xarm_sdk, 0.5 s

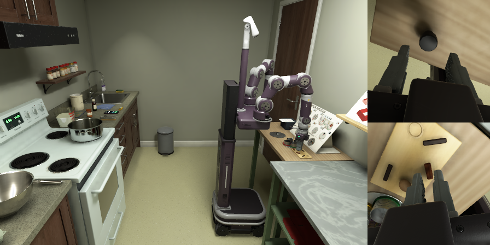R 340 -227 51, 0 0 -100, -69 -72 0, 16. L 250 343 84, 0 0 -100, 27 -96 0, 54. Base. Camera -459 -1726 808, -2 94 -35, 100 2 0
right.set_servo_cartesian([339.8, -226.8, 51.0, -180.0, -0.2, -44.0])
right.set_gripper_position(148)
left.set_servo_cartesian([250.0, 342.9, 84.4, -179.9, 0.1, 15.8])
left.set_gripper_position(487)
base.move(0.0, 0.0, 0.0)

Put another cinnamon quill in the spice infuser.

right.set_servo_cartesian([339.1, -225.5, 18.8, -179.9, -0.4, -43.9])
left.set_servo_cartesian([250.1, 342.8, 84.4, -179.9, 0.1, 15.9])
base.move(-0.1, 0.0, 0.0)
